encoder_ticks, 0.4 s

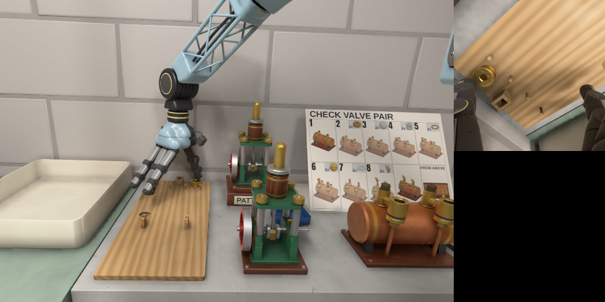R joints -39 83 27 50 -31 53 -97, 607 682 50, -4 2 -100, -94 34 5, 152, tips 0 -93 176, 30 125 157, 0 90 178, -30 122 159. Torso joints 775. Base. Camera -63 310 376, 91 29 -29, 32 -95 4
1603,2995,2361,2620,1690,2649,945,152,0,-93,176,30,125,157,0,90,178,-30,122,159,775,0,0,2048

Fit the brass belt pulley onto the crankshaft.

1602,2984,2358,2649,1689,2634,958,152,0,-92,176,30,125,157,0,90,178,-30,125,156,775,0,0,2048
